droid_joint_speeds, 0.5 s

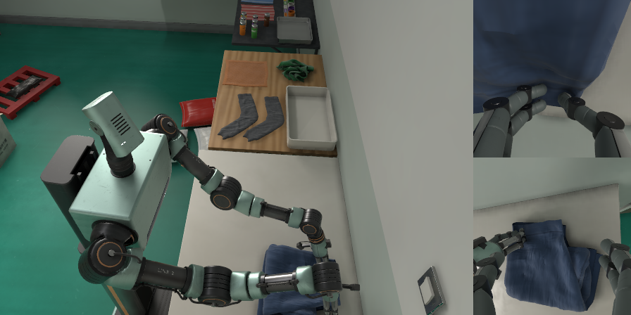R joints 55 -8 61 10 -100 97, 701 -104 214, 23 27 -93, 6 -96 -27, 125, tips 0 -72 146, 12 70 146, -12 70 147. L joints 45 -13 45 -2 -66 -85, 720 70 44, 40 -18 -90, 7 98 -16, 14, tips 0 16 145, 12 -15 147, -12 -15 147. Torso joints 711. Base. Camera 465 -596 1336, -10 66 -74, 99 16 1

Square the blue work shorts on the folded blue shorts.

[0.00, 0.00, 0.01, 0.00, 0.00, 0.00, 0.01, 0.000, 0.000, 0.000, 0.000, 0.000, 0.000, 0.000, 0.000, 0.000, -0.02, -0.01, 0.18, -0.01, -0.16, 0.00, 0.47, 0.000, 0.067, -0.004, 0.000, -0.058, -0.001, 0.000, -0.051, -0.001, 0.000, 0.000, 0.000, 0.000]
